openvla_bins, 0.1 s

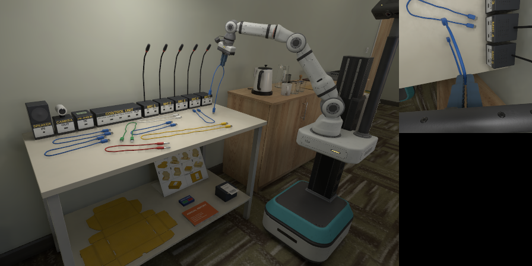R 147 -440 1506, -20 81 56, -60 -55 58, 4. Base. Camera 1301, 3 -92 -38

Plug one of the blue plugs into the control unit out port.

133 144 124 125 131 120 0 128 128 128
